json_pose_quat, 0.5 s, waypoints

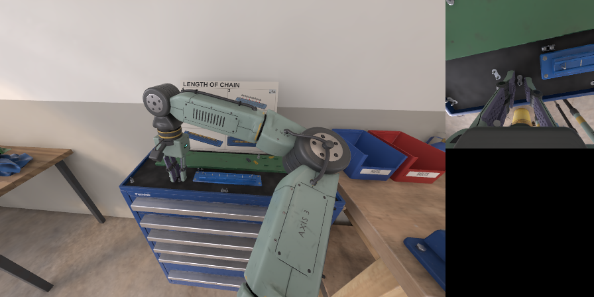R 614 154 22, 0 0 -100, -27 -96 0, 18. Base. Head 1 32. Camera 245 2 362, 84 2 -54, 2 -100 0
{"arm": {"position": [0.614, 0.154, 0.022], "rotation": [0.001, 0.991, -0.136, 0.000], "gripper": 0.018}, "base": [0.000, 0.000, 0.000], "head": [0.019, 0.565]}

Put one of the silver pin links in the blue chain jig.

{"arm": {"gripper": 0.000}}
